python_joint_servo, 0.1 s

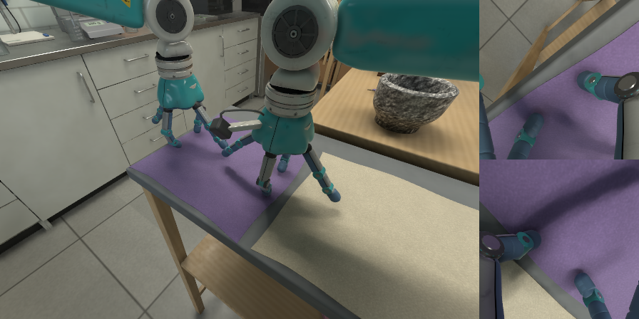R joints 62 15 -69 83 63 -88 97, 417 -8 875, 0 2 -100, 93 -37 -1, 46, tips 0 -30 123, 96 0 109, 0 30 123, -93 0 111. L joints 72 36 -85 74 -96 71 32, 518 178 873, 0 0 -100, 93 -37 0, 46, tips 0 30 123, 92 0 112, 0 -29 123, -92 0 112. Torso joints 522. Base. Head 9 40. Camera 160 13 1125, 75 11 -65, 15 -99 0
right.servo_j([1.085, 0.266, -1.201, 1.442, 1.092, -1.536, 1.699])
right.gripper.move(0.046)
right.move_thumb(0.000, -0.030, 0.123)
right.move_index(0.096, 0.000, 0.109)
right.move_middle(0.000, 0.030, 0.123)
right.move_ring(-0.093, 0.000, 0.111)
left.servo_j([1.258, 0.630, -1.475, 1.292, -1.682, 1.239, 0.551])
left.gripper.move(0.046)
left.move_thumb(0.000, 0.030, 0.123)
left.move_index(0.092, 0.000, 0.112)
left.move_middle(0.000, -0.029, 0.123)
left.move_ring(-0.092, 0.000, 0.112)
torso.move(0.522)
base.move(0.000, 0.000, 0.000)
head.move(0.151, 0.701)

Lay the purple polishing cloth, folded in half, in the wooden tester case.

right.servo_j([1.081, 0.263, -1.205, 1.434, 1.088, -1.529, 1.694])
right.move_thumb(0.000, -0.029, 0.123)
right.move_index(0.096, 0.000, 0.108)
right.move_ring(-0.096, 0.000, 0.107)
left.servo_j([1.252, 0.624, -1.477, 1.281, -1.685, 1.233, 0.545])
left.move_index(0.097, 0.000, 0.108)
left.move_ring(-0.097, 0.000, 0.108)
